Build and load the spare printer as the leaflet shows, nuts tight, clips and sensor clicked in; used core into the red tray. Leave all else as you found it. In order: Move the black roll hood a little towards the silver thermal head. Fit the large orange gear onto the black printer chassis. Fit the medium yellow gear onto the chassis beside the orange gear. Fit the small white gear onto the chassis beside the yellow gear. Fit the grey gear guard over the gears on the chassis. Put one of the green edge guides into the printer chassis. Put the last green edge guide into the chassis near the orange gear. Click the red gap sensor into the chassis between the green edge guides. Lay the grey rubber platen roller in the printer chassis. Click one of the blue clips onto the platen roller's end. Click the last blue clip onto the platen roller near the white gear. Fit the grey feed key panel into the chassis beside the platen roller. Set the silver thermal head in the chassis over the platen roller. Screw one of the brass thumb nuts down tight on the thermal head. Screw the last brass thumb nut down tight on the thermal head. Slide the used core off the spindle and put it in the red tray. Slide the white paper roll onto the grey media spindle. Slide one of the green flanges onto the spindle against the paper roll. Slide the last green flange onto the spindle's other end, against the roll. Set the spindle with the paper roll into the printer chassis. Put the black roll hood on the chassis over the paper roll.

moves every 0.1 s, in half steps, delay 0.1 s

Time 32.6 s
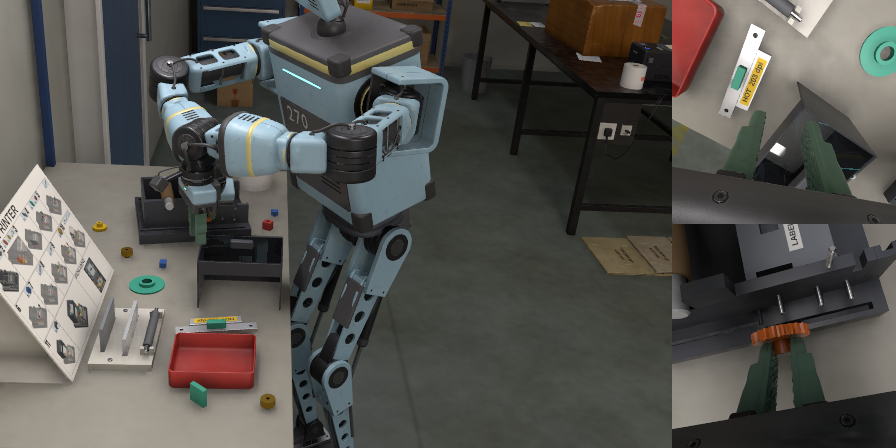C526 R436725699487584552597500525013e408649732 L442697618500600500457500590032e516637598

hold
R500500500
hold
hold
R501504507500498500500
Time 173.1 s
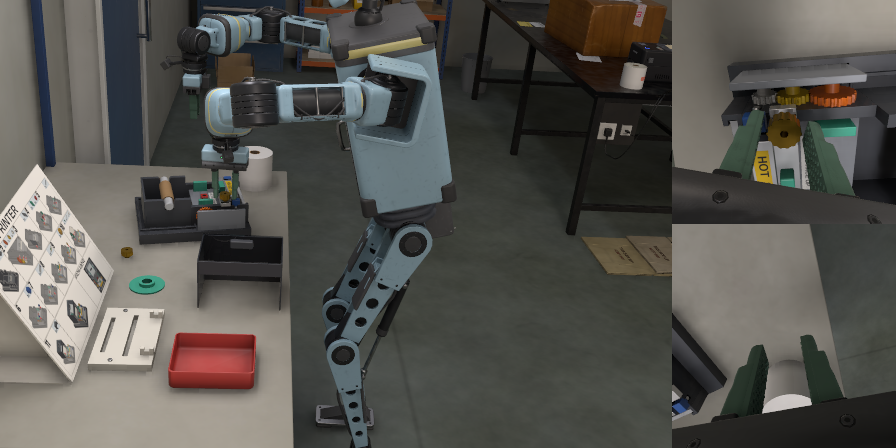C526 R412697806500600501500499600030e461640865 L444718716500600500400500502036e467634649

hold
L500500500500500500464
hold
hold
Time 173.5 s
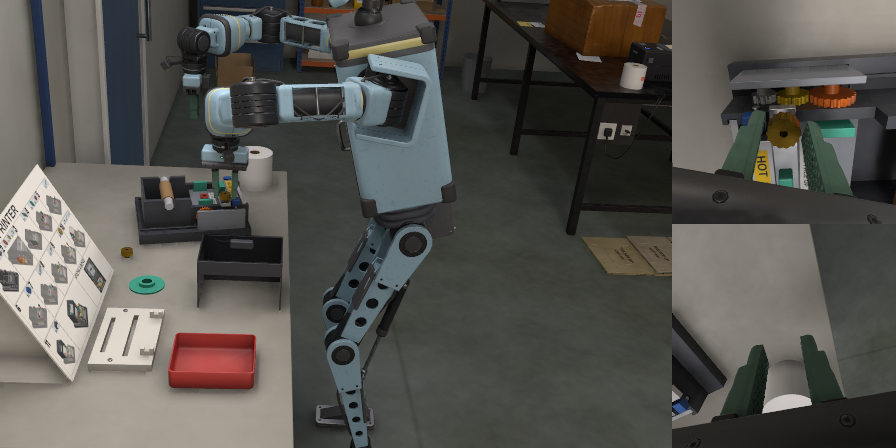C526 R412697806500600501500499600030e461640865 L444717716500600500400500502027e467634649

hold
L500500500500508500500
L500500500500550500500e500492503
L500500500500594500500
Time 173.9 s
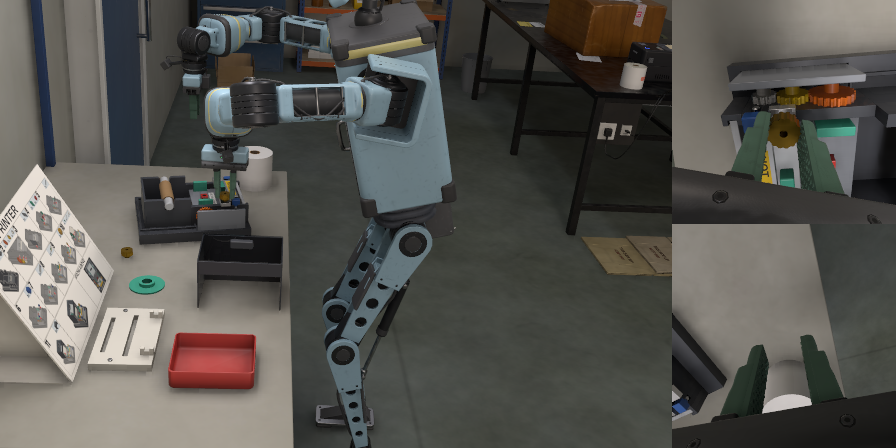C526 R412697806500600501500499600030e461640865 L444717716500600499401500517025e467633649

L500500500502614499500e500494500
L500500500502616499500
L500500500500618500500e498496501
L500500500500618500500
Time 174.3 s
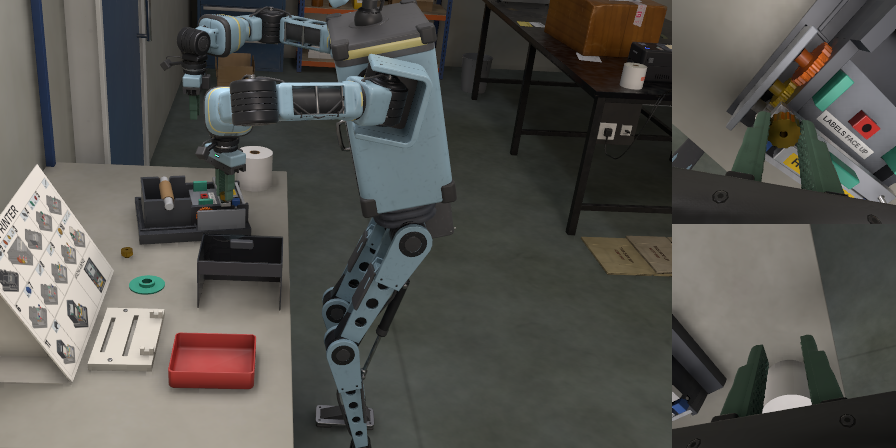C526 R412697806500600501500499600030e461640865 L444718716500600500439500579025e466632650

L500500500502618499500e500496503
L500500500502618499500
L500500500500618500500e500496503
L502500499500618500500
